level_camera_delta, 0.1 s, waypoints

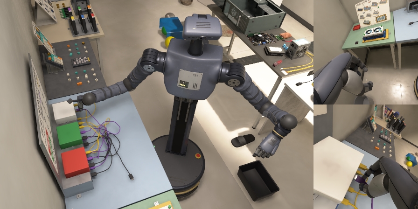R -424 1295 1124, -22 97 -4, -37 -4 93, 4, tips 16 32 124, 16 58 126, 7 45 62, -10 43 56, -22 42 51. L 566 1130 729, -16 98 12, 61 0 79, 16, tips 15 -25 124, 15 -70 125, 6 -43 74, -10 -40 66, -21 -39 60. Base. Camera 1423, 4 74 67, 100 -5 0

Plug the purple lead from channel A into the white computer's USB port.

R495500499499499500496t502516495i502484494m500499501r500500500l501499501 L500500500500498500501t500500500i500500500m500500500r500500500l500500500 B500500500
